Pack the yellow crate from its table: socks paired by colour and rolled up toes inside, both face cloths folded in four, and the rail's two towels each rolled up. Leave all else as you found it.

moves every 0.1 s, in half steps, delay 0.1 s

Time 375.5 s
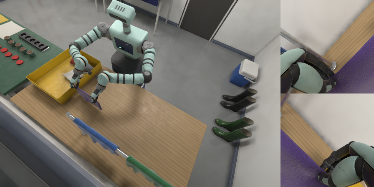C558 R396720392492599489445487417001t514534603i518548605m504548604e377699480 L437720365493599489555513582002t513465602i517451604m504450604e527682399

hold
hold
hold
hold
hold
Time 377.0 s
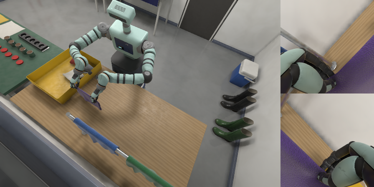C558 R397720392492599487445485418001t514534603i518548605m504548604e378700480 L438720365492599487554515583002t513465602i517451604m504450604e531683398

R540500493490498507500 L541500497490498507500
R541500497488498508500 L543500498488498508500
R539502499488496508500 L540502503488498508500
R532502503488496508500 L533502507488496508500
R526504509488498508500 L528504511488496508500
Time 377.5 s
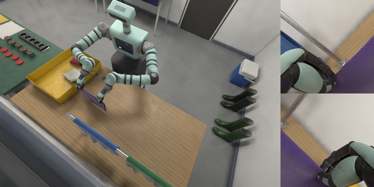C558 R406720390486596478449474418001t513534603i518548605m504548604e381702477 L448720364486596478552526581002t513465602i517451604m504450604e541685398

R518506514487498506500 L521508517490498507500
R515510517489498505500 L516510518491500507500
R512516521493500504500 L512514521493500504500
R513522525493500504500 L513522523493500504500
R513526525493500504500 L513524525493500504500
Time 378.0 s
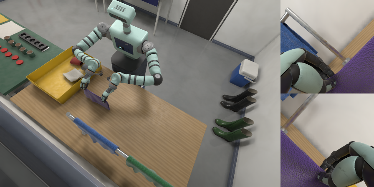C558 R412724394481592467452462421001t513535603i518548605m504548604e381709480 L453724368480592468548538579002t513464602i517450604m504450604e549690400

R515526525493500504500e499518513 L514526527493500504500e511518503
R516524527495500504500 L516526527493500504500
R516524529495500504500 L516524529495500504500
R517524531495500504500 L517524531497500503500
R519524532497500503500 L519524530495500504500
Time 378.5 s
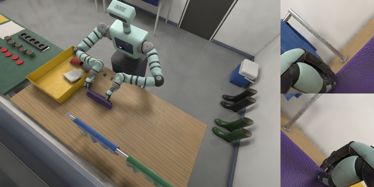C558 R416732400477589461453455424001t513535603i518548605m504548604e380716484 L457732375476589462546545576002t513464602i517450604m504450604e553696401

R519524532497500503500 L519524532494500502500i500509497
R519524532495500504500 L519524532494500502500
R517524532495500504500e504522513 L519524532495500504500
R517522531495500504500e503518512 L517522531495500504500t501491497
R517522531495500504500e505520511 L517522531
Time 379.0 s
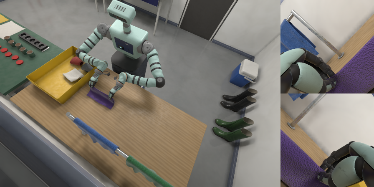C558 R420738408475587458455451426001t513535603i518548605m504548604e382722488 L462738382474587458545549574002t513464602i518451604m504450604e557701403

R519520530497500503500e508524512 L517522531497500503500
R519520530497500503500e510524512 L519520530495500504500
R519518530497502503500e508522514 L519518530m500504499
R517520531496500501500e508522514 L514518529496500501500
R497498503500500500500e499498498 L497496503500500500500
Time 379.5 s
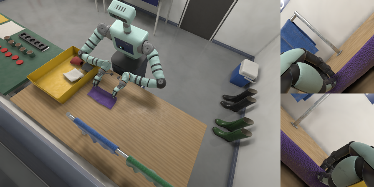C558 R425744415472584454456446428000t513535603i518548605m504548604e384728491 L467745390472585455544553572002t513464602i518450605m504450605e560708406

hold
R489494499 Lt501491496
L495494504
Li499510497
R497498503
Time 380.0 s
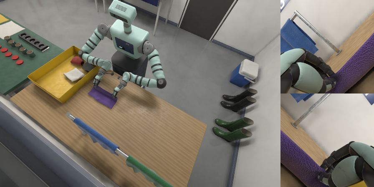C558 R425744415472584454456446428000t513535603i518548605m504548604e383728492 L467745390471585455544553572002t513464602i518450605m504450605e560708406

Re498492494
hold
Re493482490 Lt502490496
hold
hold
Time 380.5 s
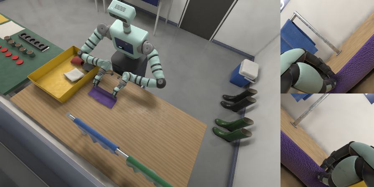C558 R425744415472584454456446428000t513535603i518548605m504548604e383725490 L467745390472585455544553572002t513465602i517451605m504451605e561708406

hold
hold
hold
Re492476488
R501496502e481440470
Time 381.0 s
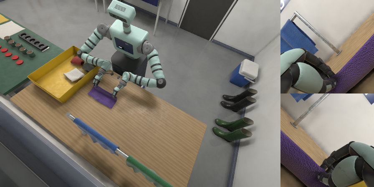C558 R425744415472584454456446428000t513535603i518548605m504548604e382724489 L467744390472585455544553572002t513465602i517451605m504451605e561708406

R501496502e480416460
Re488408456
Re496404455
Re506402455
Re516400454
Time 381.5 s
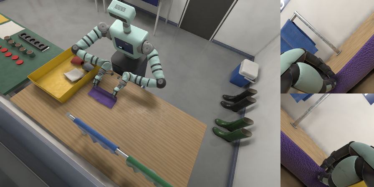C558 R425744415472584453456445428000t513535603i518548605m504548604e380699477 L467744390472585455544553572002t513465602i517451605m504451605e561708406

Re527398455
Re530416465
hold
hold
hold
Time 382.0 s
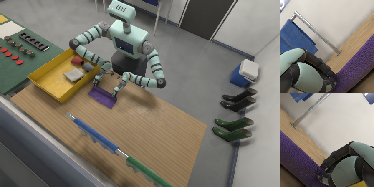C558 R425744415472584454456446428000t513535603i518548605m504548604e385684470 L467745390472585455544553572002t513465602i517451605m504451605e561708406

hold
R503498503504500499500 L503498503501500498500
R508500506505500496500e499510502 L507498504503500497500
R513502509507500496500e497518503 L512500507507500496500
R515506510509500493500e499518502 L515502508509500493500
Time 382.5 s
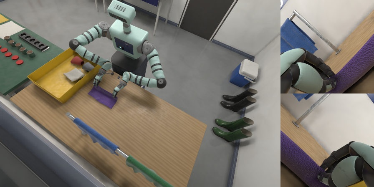C558 R426744416473586457455450426000t513535603i518548605m504548604e385685471 L468745391473586458545550574002t513465602i517451605m504451605e562707406

R515508510509500493500e499518502 L515504508509500493500m500504498
R513506511509500493500e497518505 L513506511509500493500
R512508513509500493500e495520505 L512506511509500493500
R510510514509500493500e495520505 L510506512509500493500
R510510514507498496500e497524505 L510510514
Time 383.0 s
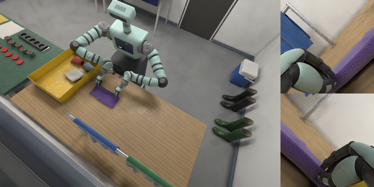C558 R430748419479591465452459422000t513535603i518548605m504548604e384691472 L472747394479591465548541578002t513465603i517451605m504451604e564705406

R509510516e498528507 L510510514503498497500
R509512516501500498500e500530506 L508512514503498497500
R508514514503500497500e500530508 L506512515503500497500
R506512513e500528508 L506512513
R503508510e500522508 L505508511
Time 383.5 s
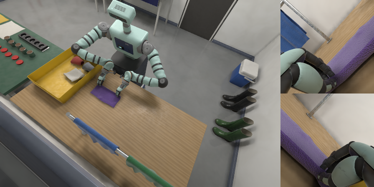C558 R432752422481593468452463421001t513535603i518548605m504548604e383698474 L474751397481593467548538579002t513465603i517451605m504451604e564707407

R502502506e499514504
R501498504 Lt502489496
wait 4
L499498502
hold
L499498502
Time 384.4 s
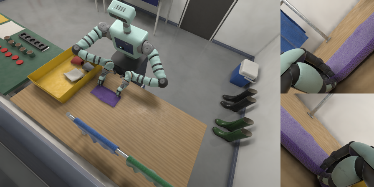C558 R433752423481593468452463421001t513535603i518548605m504548604e383700475 L474752397481593467548538579002t513465603i517451605m504451604e564707407

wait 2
Lt501490497m500503499
R501496502t501507498i499493498m500499500e498514507 L501496502t501492497i500507497
R501494502t500498500i499500500m500502501e496520509 L501496502502500499500t501496498i500505498m500501499
R499494504500502500500t500493501i499503500m500504501e498518509 L501494502t500503500i500501499m500499500
R501494504t500489501i500508500m500508501e498516509 L501492502t500511501i500494500m500494500
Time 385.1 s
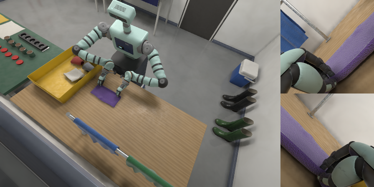C558 R433752423481593468452463421002t513534603i518548605m504548604e383703476 L474752398481593468548537579002t513465603i517451605m504451605e564707407

R503494503500500500500t500493501i500505500m500504501e498514507 L503492503t500509502i500496501m500497501
R504490507504500499500t500492500i500507500m500506500e497506505 L504492505504500499500t500512502i501492501m500493501
R505488509507500496500t500497500i500502500m500502500e496498501 L505490509505500496500t500505500i500497500m500497500
R505486511507500494500t500495500i500505500m500505500e496492499 L505486511507500496500t500506500i500494500m500494500
R506484513507500496500t500497500i500502500m500503500 L506484513507500496500t500501500i500499500m500499500
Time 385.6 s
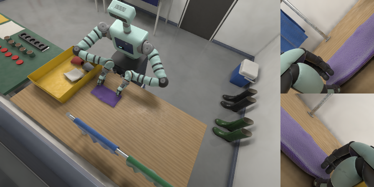C558 R434750424483594472451467420021t513522604i518556605m504556605e382705477 L475751399482594471549534580022t513478605i518444605m504444605e565705407

R506482513507500496500t500495500i500505500m500505500 L505480511507500494500t500505500i500495500m500495500
R505480511507500496500t500498500i500502500m500502500 L505480509509500493500t500502500i500498500m500498500
R502476506510500493500t500496500i500504500m500504500 L502476506510500493500t500504500i500495500m500496500
R501474502512500492500 L499472502512500492500t500502500i500498500m500498500
R500470500512500492500t500496500i500503500m500504500 L498468501512500492500t500504500i500496500m500496500
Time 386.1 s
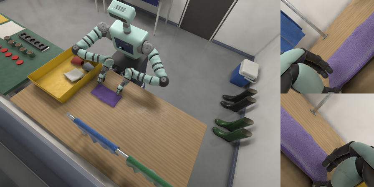C558 R435746426487597479449475417030t513518604i518561605m504561605e381702477 L477746401487597478550525583030t513482604i518439605m504439605e565701406

R498464499512500492500 L498464499512500492500t500502500i500499500m500498500
R497460497512500492500t500497500i500503500m500503500 L497460497512500492500t500504500i500497500m500497500
R497460497512500492500i500502500 L496460495512500492500
R496472495509494495500m500501500 L504470493
R500488492504486499500t500499500i500501500 L513480488503502497500
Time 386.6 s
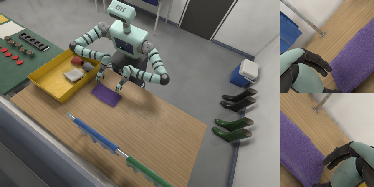C558 R434736425494599491449489415039t512514604i518565605m503566605e379694477 L476737400494599491552511585039t512487605i518435605m504435605e564690404

R502494491500482500500 L520486484
R499496490500478500500t500499500m500501500 L526484480502502499500
R499494488502474499500 L529482479
R501494487502474499500t500499500i500501500 L529482477501502498500t500499500
R501494487500474500500 L529482477
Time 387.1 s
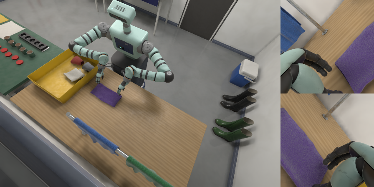C558 R434735422496600493467492406041t512513604i518566605m503567605e376697480 L483733394495600493553508584040t512487605i518435605m504435605e573685408

R501496487502472499500t500499500i500501500m500501500 L531482477502502499500
R501496487502472499500 L531482477502502499500
R501494487502472499500t500499500i500501500 L530482475501502498500i500501500m500501500
R499494488502472499500 L530482475
R499494488500474500500t500499500i500501500m500501500 L531482477500502500500
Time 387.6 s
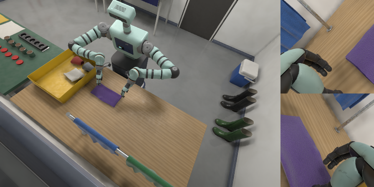C558 R435735418497600494490494401043t512512604i518567605m503567605e374698483 L491729388496600495555506583039t512486604i518435605m504435605e580679412

R501494487500474500500 L529482477502502499500
R501494487502474499500t500499500i500501500 L531482477501502498500t500499500
R500494485502472499500 L531480477501502498500
R501494487502472499500t500499500i500501500m500501500 L531480477
R499494488502474499500 L529482477502502499500
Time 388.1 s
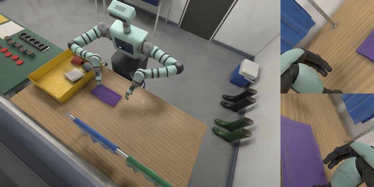C558 R435734413499600495519496402045t512511604i518568605m503568605e373699485 L500724380498600496557504582038t513486605i518435605m504435605e587672420

R499494488502474499500t500499500i500501500 L529482477t500499500i500501500m500501500
R501494487502472499500 L531482477501502498500
R501494487502472499500t501498500i500501500m500501500 L531482477501502498500
R501494487500474500500 L529482477501502498500
R501494487500474500500i500501500 L529482477
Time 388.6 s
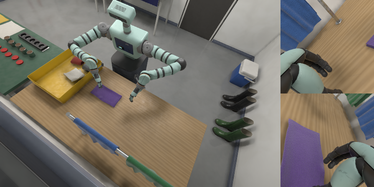C558 R435733409500600498543498410047t513509604i518569605m503569605e374699484 L508720373499600498558502581036t513485605i518436605m504436605e591668424

R501494487502472501500 L529480477502502499500
R499494488502474501500m500501500 L529480477502502499500
R499496488502476499500 L528484480501502498500
R499496490502478499500 L524486483
R500496494500482500500 L519486486500502500500
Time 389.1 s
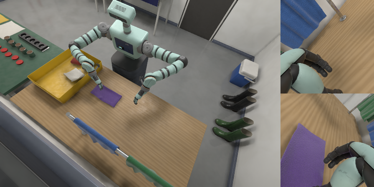C558 R435733405500600499562500422049t513509604i518570605m503570605e376699481 L516717367500600500560500580036t513485605i518436605m504436605e592666426

R501496496500488500500 L514488490
R499496498500494500500 L509492495
hold
hold
hold
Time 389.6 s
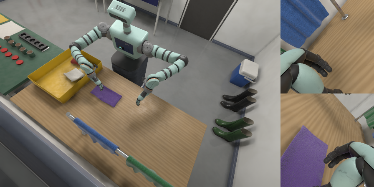C558 R435732403500600500570500429049t513509604i518570605m503570605e378699479 L519715364500600500561500579036t513485605i518436605m504436605e593666428

hold
hold
R497498505
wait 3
R501496502e499482496
Re495452495
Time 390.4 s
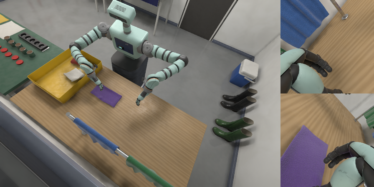C558 R435733404500600500570500429049t513509604i518570605m503570605e377697479 L519715364500600500561500579036t513485605i518436605m504436605e593666428

Re493436498
Re497432497
Re502434493
Re505438495
Re507460494 L499496502
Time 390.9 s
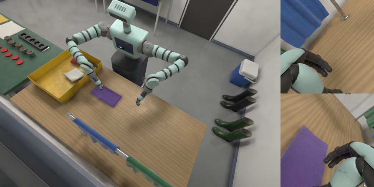C558 R435733404500600500570500429049t513509604i518570605m503570605e376679479 L519715364500600500561500579036t513485605i518436605m504436605e593665428

hold
hold
R501498504
R508504500500496500500t500499500i500501500
R519512495500492500500
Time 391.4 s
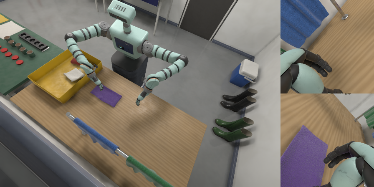C558 R435733404500600500570500429049t513509604i518570605m503570605e377677479 L519715364500600500561500579036t513485605i518436605m504436605e593665427

R526520490500488500500
R530524489500484500500m500501500
R530526489500484500500
R528526490500484500500t500499500i500501500
R525524493498484499500
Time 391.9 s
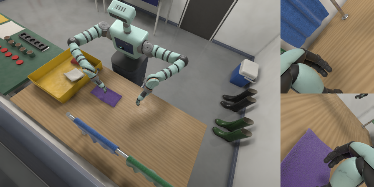C558 R442739401500600501578501437050t513508604i518571605m503571605e382683473 L519715364500600500561500579036t513485605i518436605m504436605e593665427

R519524495498484499500
R512524497500484500500
R506526500500488500500
R502524501498494501500
R499522504
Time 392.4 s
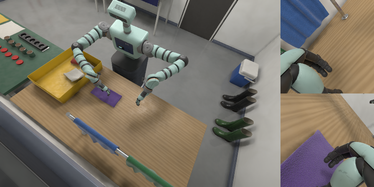C558 R447747399500600501586500450052t513507604i518571605m503571605e387691469 L519715364500600500561500579036t513485605i518436605m504436605e593665427

R499518504
R501516502500500500500
R499514502
R499508502
R499502502
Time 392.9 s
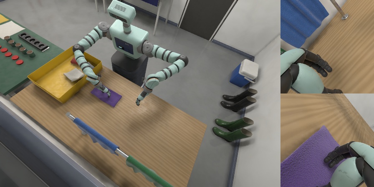C558 R447753399500600501587500450052t513507604i518571605m503571605e388695469 L519715364500600500561500579036t513485605i518436605m504436605e593665428

hold
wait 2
R501500504
R501504504
R499506502
R499506502t500503500i500497500m500498500
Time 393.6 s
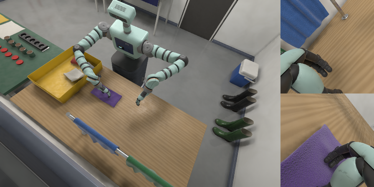C558 R447754399500600500587500450052t513507604i518571605m503571605e388696469 L519715364500600500561500579036t513485605i518436605m504436605e593665427

Rt500506500i500496500
Rt500512500i500492500m500496500
Rt501516499i500490500m500495500
Rt501515498i500490499m500494499
R499506504t501513498i499490499m500494500
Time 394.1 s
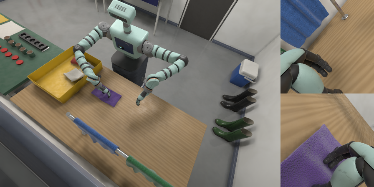C558 R447754399500600500587500450040t513515604i518567605m503569605e389696469 L519715364500600500561500579036t513485605i518436605m504436605e593666427

Rt500507499m500494500
Rt500503500i500495500
R497506503t500502500i500496500m500496500
Rt500501500
Rt500502500i500496500m500497500
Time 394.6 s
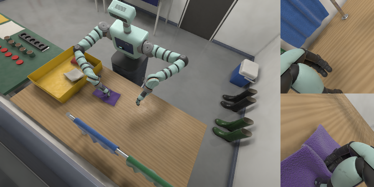C558 R447754399500600500587500450022t513525603i517558605m503560604e389696469 L519715365500600500561500579036t513485605i518436605m504436605e593666427

Rt500507499i500493499m500496500
Rt501509498i500492499m500495500
Rt501511497i500491498m500495499
Rt501510497i500491498m500495499
Rm500495499
Ri500492498
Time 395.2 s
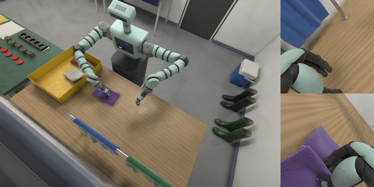C558 R447754398500600500587500450011t514530602i518553604m503554604e389696469 L519715364500600500561500579036t513485605i518436605m504436605e593666427

Rt500509497
Ri499492498m500497500
Rm500496500
Ri500491498
Rt501510497
Rm501496499
Rt501511497i500491498
Ri499491497m500496499
Rt500511496
R499506504t500512496i499491497m500495499
Ri500491497
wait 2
R499496502500500500500
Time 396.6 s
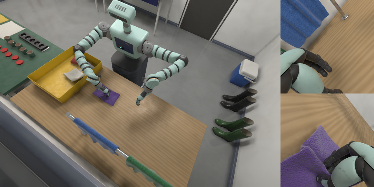C558 R447754398500600500587500450008t514531603i518551605m504552605e389696469 L519715364500600500561500579036t513485605i518436605m504436605e593666427

R499492504
R499488504i499491497m500495498
R499480504
R499472504
R499470502
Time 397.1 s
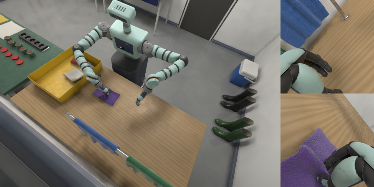C558 R447751399500600500587500450007t514532603i517551605m503551605e388695469 L519715364500600500561500579036t513485605i518436605m504436605e593665427

R501468502i500490497
R501466504
R499464504t500512496
R499462504
R501462504
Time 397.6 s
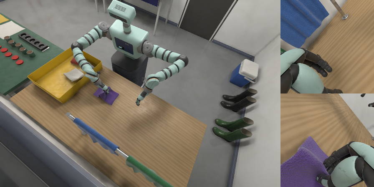C558 R447741399500600500587500450007t514531603i518550605m503551605e386689470 L519715364500600500561500579036t513485605i518436605m504436605e593665428

R501460504t500513495m500495498
R502458506
R502456506
R500456506
R500454506
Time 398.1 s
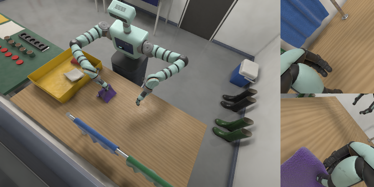C558 R447731400500600500587500450006t514532603i518550605m503551605e386683470 L519715364500600500561500579036t513485605i518436605m504436605e593665428

R502452508e502470499
R502452508
R502452506
R502456506
R500464506
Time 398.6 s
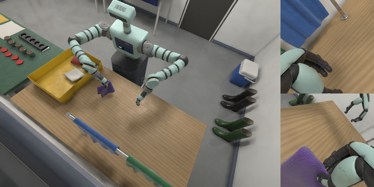C558 R448719400500600500587500450006t514532603i518550605m503551605e386676470 L519715364500600500561500579036t513485605i518436605m504436605e593665428

R500472506
R501484504
hold
hold
hold
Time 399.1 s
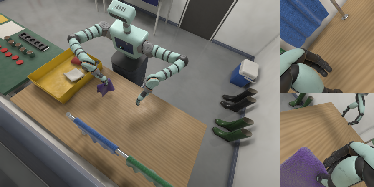C558 R448715401500600500587500450006t514532603i518550605m503551605e386673471 L519715364500600500561500579036t513485605i518436605m504436605e593665427

hold
hold
hold
hold
hold
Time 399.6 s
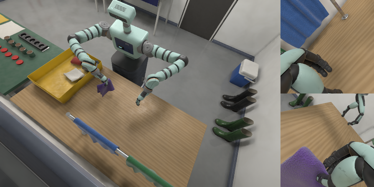C558 R448715401500600500587500450006t514532603i518550605m503551605e386673471 L519715364500600500561500579036t513485605i518436605m504436605e593665428

hold
hold
hold
hold
hold
